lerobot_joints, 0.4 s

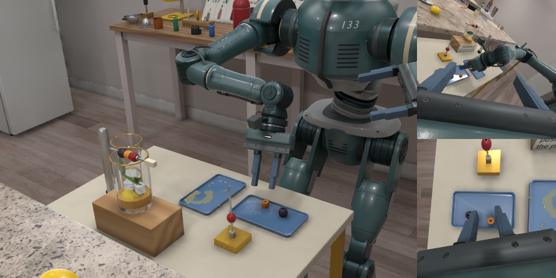R joints 80 15 -91 100 -129 79 74, 496 33 81, 49 12 -86, 25 -97 0, 31. L joints 0 31 36 143 -79 80 1, 337 209 279, 53 -82 -20, -74 -57 37, 110. Torso joints 391. Base. Camera 1349 583 695, -69 -57 -44, -62 78 -6
{"right_j1.pos": 79.8, "right_j2.pos": 15.0, "right_j3.pos": -90.6, "right_j4.pos": 100.1, "right_j5.pos": -129.4, "right_j6.pos": 79.3, "right_j7.pos": 74.0, "right_grip.pos": 29, "left_j1.pos": 0.4, "left_j2.pos": 30.8, "left_j3.pos": 35.5, "left_j4.pos": 142.7, "left_j5.pos": -79.3, "left_j6.pos": 80.1, "left_j7.pos": 1.2, "left_grip.pos": 100, "t1.pos": 391.1, "forward.pos": 0.0, "left.pos": 0.0, "turn_left.pos": 0.0}

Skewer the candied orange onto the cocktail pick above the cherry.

{"right_j1.pos": 78.9, "right_j2.pos": 15.3, "right_j3.pos": -91.2, "right_j4.pos": 102.8, "right_j5.pos": -130.8, "right_j6.pos": 80.5, "right_j7.pos": 76.3, "right_grip.pos": 29, "left_j1.pos": 0.2, "left_j2.pos": 30.6, "left_j3.pos": 35.5, "left_j4.pos": 142.7, "left_j5.pos": -79.5, "left_j6.pos": 80.1, "left_j7.pos": 1.0, "left_grip.pos": 100, "t1.pos": 391.8, "forward.pos": 0.0, "left.pos": 0.0, "turn_left.pos": 0.0}
